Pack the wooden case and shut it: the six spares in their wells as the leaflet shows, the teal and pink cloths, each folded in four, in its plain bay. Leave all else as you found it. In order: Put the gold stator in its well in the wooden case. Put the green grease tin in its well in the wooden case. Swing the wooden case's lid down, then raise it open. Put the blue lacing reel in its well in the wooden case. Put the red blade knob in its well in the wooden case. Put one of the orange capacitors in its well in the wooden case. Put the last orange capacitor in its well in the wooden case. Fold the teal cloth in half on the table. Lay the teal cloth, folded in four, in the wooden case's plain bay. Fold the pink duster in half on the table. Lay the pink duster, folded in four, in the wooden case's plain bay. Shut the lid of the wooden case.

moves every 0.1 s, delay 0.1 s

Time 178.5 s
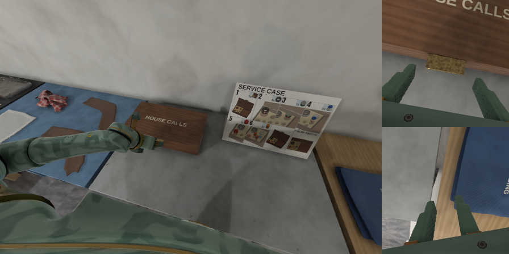C551 R644616263500600500598500519029e631523204 L451622327513588545596500472088e375569279 E514552

L491478489484508507500
L491478488484509507500
L491477488484509507500
L491478489484508507500
L492480490486508506500
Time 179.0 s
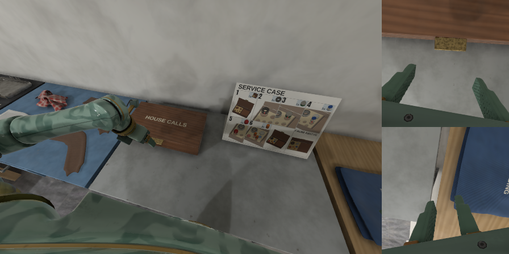C551 R644616263500600500598500519029e631523204 L447611321508598521591501459088e375562284 E514552

L494484492489506504500
L497491496494503503500
hold
hold
hold
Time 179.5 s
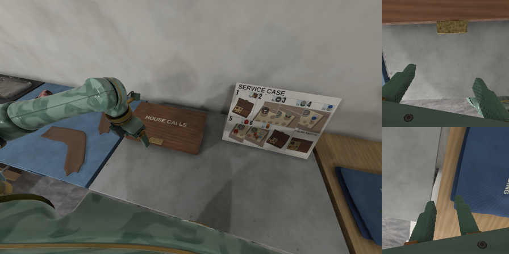C551 R644616263500600500598500519029e631523204 L445604318502600504588500452088e377559289 E514552

hold
hold
L499500500
hold
hold
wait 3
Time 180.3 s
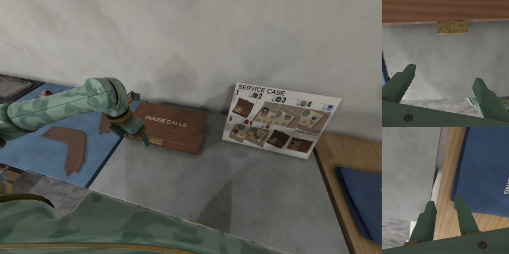C551 R644616263500600500598500519029e631523204 L444605318502600504588500452088e377559289 E514552

hold
hold
hold
hold
hold
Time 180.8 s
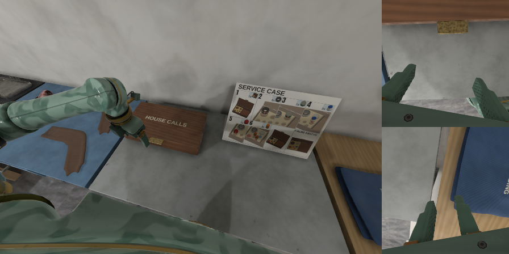C551 R644616263500600500598500519029e631523204 L444605318502600504588500452088e377559289 E514552

done
